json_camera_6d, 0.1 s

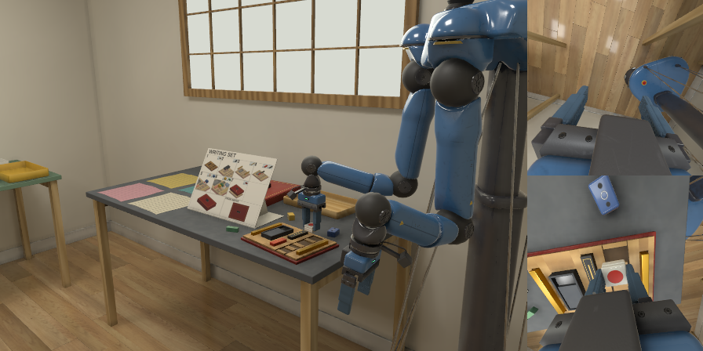R 176 183 1635, 2 97 25, 67 17 -72, 39. L 210 282 1031, -11 94 34, 59 -21 78, 94. Base. Camera 654, -2 -97 -25
{"right": {"position": [0.176, 0.183, 1.635], "rotation": [0.742, -0.183, 0.645, 0.670, 0.169, -0.723], "gripper": 0.039}, "left": {"position": [0.210, 0.282, 1.031], "rotation": [-0.799, -0.283, 0.530, 0.592, -0.213, 0.777], "gripper": 0.094}, "base": [0.000, 0.000, 0.000]}

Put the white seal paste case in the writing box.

{"right": {"position": [0.152, 0.201, 1.614], "rotation": [0.753, -0.174, 0.634, 0.658, 0.171, -0.734], "gripper": 0.029}, "left": {"position": [0.210, 0.282, 1.031], "rotation": [-0.799, -0.284, 0.530, 0.592, -0.214, 0.777], "gripper": 0.094}, "base": [0.000, 0.000, 0.000]}
